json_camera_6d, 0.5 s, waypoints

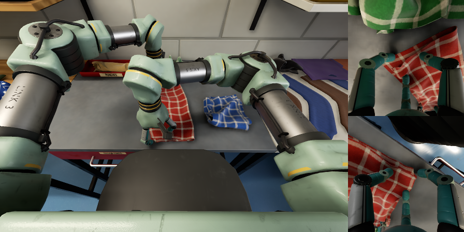R -64 62 470, 0 62 79, -100 2 -2, 62, tips 0 -40 146, 32 19 147, -35 20 146. L -77 -143 631, 0 62 79, 97 -18 14, 63, tips 0 41 146, 31 -18 146, -36 -21 146. Base. Head 0 52. Camera 1204, 0 -62 -79
{"right": {"position": [-0.064, 0.062, 0.470], "rotation": [0.030, 0.786, -0.618, -1.000, 0.021, -0.021], "gripper": 0.062, "thumb": [0.000, -0.040, 0.146], "index": [0.032, 0.019, 0.147], "middle": [-0.035, 0.020, 0.146]}, "left": {"position": [-0.077, -0.143, 0.631], "rotation": [-0.223, -0.765, 0.604, 0.975, -0.176, 0.136], "gripper": 0.063, "thumb": [0.000, 0.041, 0.146], "index": [0.031, -0.018, 0.146], "middle": [-0.036, -0.021, 0.146]}, "base": [0.000, 0.000, 0.000], "head": [0.002, 0.900]}

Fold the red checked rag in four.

{"right": {"position": [-0.065, 0.063, 0.471], "rotation": [0.030, 0.785, -0.619, -1.000, 0.021, -0.022], "gripper": 0.015, "thumb": [0.000, -0.020, 0.143], "index": [0.012, 0.007, 0.141], "middle": [-0.014, 0.008, 0.142]}, "left": {"position": [-0.078, -0.142, 0.632], "rotation": [-0.222, -0.766, 0.603, 0.975, -0.175, 0.136], "gripper": 0.000, "thumb": [0.000, 0.013, 0.139], "index": [0.001, -0.001, 0.134], "middle": [-0.005, -0.002, 0.135]}, "base": [0.000, 0.000, 0.000], "head": [0.002, 0.900]}
